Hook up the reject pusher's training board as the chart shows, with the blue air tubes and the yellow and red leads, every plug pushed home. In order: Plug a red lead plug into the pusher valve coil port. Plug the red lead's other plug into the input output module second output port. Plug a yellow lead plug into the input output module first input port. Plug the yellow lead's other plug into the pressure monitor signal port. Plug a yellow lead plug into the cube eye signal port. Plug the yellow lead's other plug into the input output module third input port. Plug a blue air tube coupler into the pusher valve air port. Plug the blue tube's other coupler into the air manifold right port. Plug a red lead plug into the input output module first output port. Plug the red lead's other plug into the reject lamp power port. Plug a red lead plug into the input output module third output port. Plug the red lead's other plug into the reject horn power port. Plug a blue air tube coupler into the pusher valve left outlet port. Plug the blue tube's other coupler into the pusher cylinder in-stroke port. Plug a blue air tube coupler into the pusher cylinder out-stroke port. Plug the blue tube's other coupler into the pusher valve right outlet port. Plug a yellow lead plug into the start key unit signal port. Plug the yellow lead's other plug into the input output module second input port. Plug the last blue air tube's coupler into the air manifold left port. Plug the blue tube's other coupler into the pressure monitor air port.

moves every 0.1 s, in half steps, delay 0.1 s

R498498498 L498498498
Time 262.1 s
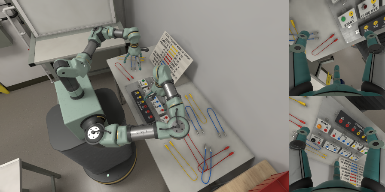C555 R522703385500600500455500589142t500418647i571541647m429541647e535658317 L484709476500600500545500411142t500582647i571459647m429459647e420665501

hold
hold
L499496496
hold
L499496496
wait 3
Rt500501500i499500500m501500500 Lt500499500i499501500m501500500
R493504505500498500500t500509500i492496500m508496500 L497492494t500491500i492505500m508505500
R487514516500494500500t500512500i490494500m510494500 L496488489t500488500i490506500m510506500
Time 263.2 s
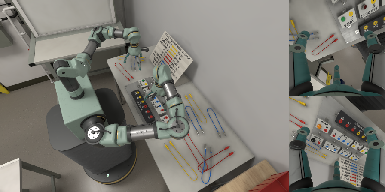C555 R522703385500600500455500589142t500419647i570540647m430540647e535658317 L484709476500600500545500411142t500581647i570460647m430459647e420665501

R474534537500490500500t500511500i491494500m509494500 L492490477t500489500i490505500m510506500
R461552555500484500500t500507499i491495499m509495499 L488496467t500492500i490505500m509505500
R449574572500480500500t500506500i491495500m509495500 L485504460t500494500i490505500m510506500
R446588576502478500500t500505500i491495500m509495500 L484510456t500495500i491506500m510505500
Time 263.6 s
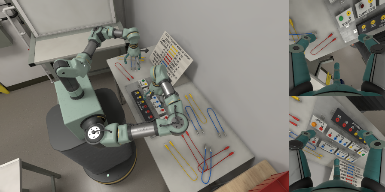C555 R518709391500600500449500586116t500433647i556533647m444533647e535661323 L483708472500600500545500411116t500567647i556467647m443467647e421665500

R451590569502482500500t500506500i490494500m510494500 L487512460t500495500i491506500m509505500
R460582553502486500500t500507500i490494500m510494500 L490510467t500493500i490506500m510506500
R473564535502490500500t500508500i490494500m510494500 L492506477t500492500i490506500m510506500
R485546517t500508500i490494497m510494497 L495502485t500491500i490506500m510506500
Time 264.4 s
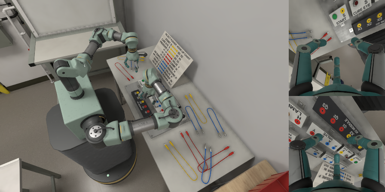C555 R509728404500600500440500580064t500451647i531518638m469518638e534675339 L481711466500600500545500411066t500548647i532481647m467481647e422667500

Rt500512490i491495497m509495497 Lt500488500i489506500m511506500
Rt500512488 Lt500487500i495503500m505503500
Rt500511491i496498499m504498499 Lt500487499i495503499m505503499
R499496496t500508496 Lt500487500
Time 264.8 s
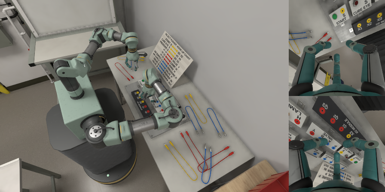C555 R509728404500600500439500580038t500468635i521512633m479512633e534675339 L481711466500600500545500411041t500533647i522487647m478487647e422667500

R499494494t500506499 L497494494t500493498i488507496m512507496
Rt500505500 Lt500496500i499501500m501501500
Rt500494502i498498499m502498499 Lt500492497i492505496m508505496
Rt500502500i499499500m501499500 Lt500499501i504497502m496498502
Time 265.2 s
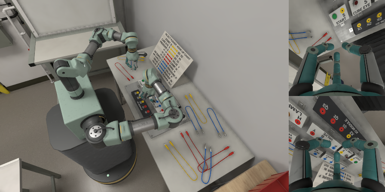C555 R509728404500600500439500580031t500475633i520512632m480512632e534675339 L481710465500600500545500411024t500523646i516491645m484491645e422667500

hold
hold
hold
B501501503
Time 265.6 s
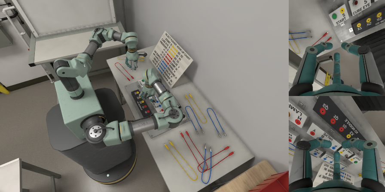C555 R509728404500600500440500580029t500477633i519511632m481511632e534675339 L481710465500600500545500411028t500522647i518489647m481489647e422667500

Rt500501500 Li501500500 B503506513
R500498498 B506512527
B509519543
B512526556
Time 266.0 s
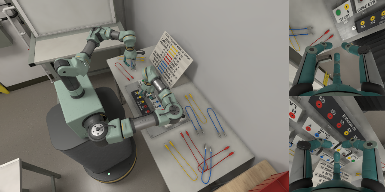C555 R507728411500600501436499576028t500477633i519511632m481511632e535675345 L476710471500600500550500413029t500523647i519489647m481489647e417667503

B514531566
B515533573
B515534576
B514534575
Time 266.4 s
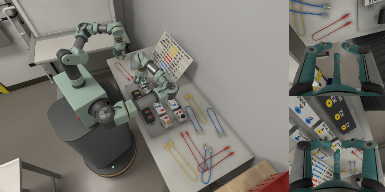C555 R494728444500600500422500563028t500478633i519511632m481511632e534675381 L452711497500600500565500424029t500523647i519489647m481489647e390667515

B513532569
B512528561
B511522550
B508516536
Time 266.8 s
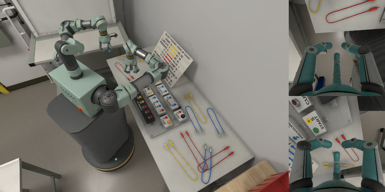C555 R474728471500600500412500547028t500478633i519511632m481511632e526675419 L423710515500600500579500438029t500523647i519489647m481489647e358667521

B504509520
hold
hold
hold
